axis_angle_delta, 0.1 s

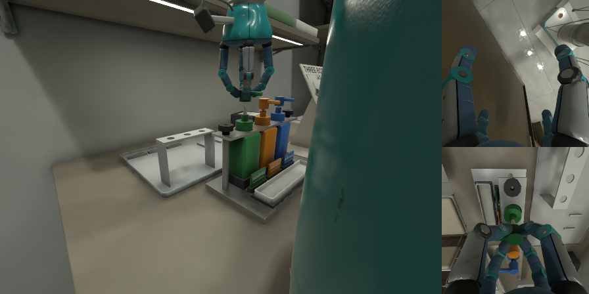R 262 -404 204, 3 -15 -99, 50 -86 14, 17, tips 0 -15 123, 14 0 122, 0 15 123, -16 0 123. L 359 397 278, 0 0 -100, 0 -100 0, 126, tips 0 73 123, 73 0 123, 0 -73 123, -73 0 123. Base. Head -60 20. Camera 123 -80 223, 47 -81 -35, -86 -51 0

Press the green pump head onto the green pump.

right position: -0.1 -0.1 -0.4; rotation: 0.71 0.19 0.68 1.0; gripper: 0.2; thumb: 0.0 1.4 -0.8; index: -1.8 0.0 -1.1; middle: 0.0 -2.0 -1.1; ring: 1.9 -0.1 -1.0
left position: 0.0 0.0 0.0
base: 0.0 0.0 0.0
